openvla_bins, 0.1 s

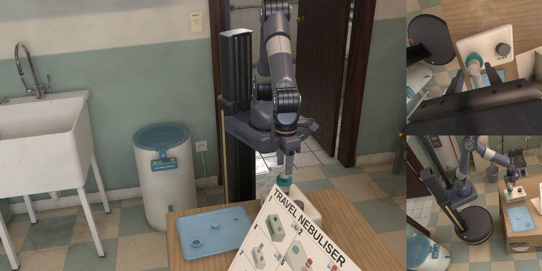R 257 97 1177, 8 88 46, 24 43 -87, 50. Base. Camera 834, -7 -88 -47

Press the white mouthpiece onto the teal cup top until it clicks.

127 115 124 128 128 128 116 128 128 128
